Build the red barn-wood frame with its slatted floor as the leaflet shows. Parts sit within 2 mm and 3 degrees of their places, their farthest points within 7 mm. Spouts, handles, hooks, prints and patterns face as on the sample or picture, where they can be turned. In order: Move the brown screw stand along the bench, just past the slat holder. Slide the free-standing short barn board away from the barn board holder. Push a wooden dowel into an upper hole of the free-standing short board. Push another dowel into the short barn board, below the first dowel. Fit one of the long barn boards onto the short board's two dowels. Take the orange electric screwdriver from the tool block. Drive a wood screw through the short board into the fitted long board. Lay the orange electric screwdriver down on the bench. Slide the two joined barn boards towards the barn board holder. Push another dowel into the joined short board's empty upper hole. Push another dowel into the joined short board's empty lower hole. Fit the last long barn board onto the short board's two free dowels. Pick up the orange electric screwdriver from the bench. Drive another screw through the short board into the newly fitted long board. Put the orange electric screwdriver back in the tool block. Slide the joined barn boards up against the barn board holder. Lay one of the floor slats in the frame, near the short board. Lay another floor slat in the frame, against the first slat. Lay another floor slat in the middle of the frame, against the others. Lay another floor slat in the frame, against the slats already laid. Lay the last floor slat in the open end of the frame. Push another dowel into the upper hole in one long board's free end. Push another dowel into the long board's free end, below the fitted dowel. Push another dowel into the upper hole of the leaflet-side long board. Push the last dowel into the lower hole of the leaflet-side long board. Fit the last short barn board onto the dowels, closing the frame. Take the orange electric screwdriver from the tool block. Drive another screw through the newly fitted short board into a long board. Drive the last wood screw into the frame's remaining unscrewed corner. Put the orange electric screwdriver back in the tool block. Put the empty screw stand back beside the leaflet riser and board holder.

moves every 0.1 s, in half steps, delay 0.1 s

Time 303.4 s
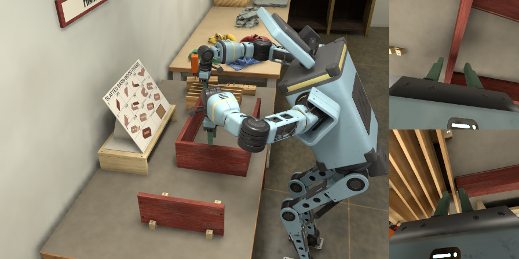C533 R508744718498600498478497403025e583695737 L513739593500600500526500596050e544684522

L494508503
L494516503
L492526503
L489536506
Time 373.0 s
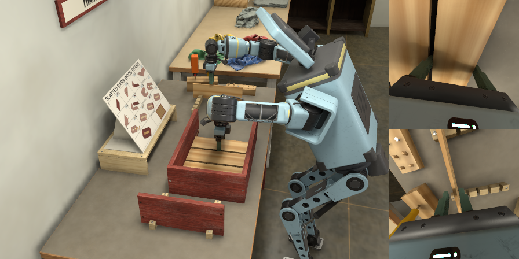C533 R517750758500600500476500403024e594701752 L525778635500600500524500597091e523685568

hold
hold
hold
R500510500
R502522500
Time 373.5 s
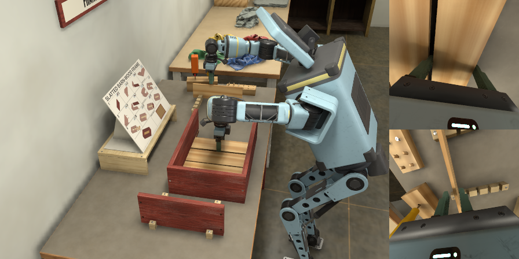C533 R517750758500600500476500403024e594700752 L525778635500600500523500597091e523686567

R502532500
R502536500
R502538498
R500534500
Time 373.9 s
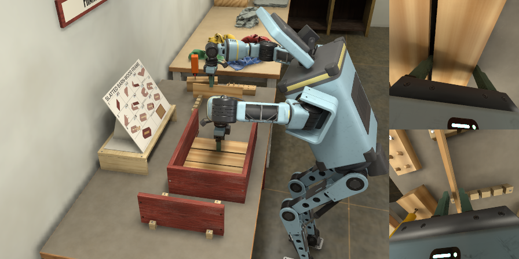C533 R518756758500600500475500403024e595704752 L525778635500600500523500597091e523686567

R498524500
R500514500
R500506498
hold
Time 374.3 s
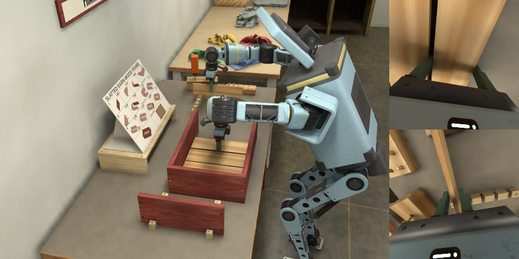C533 R517762757500600500476500403024e595707752 L525778635500600500523500597091e523686567

hold
R500500500498500500476
hold
hold
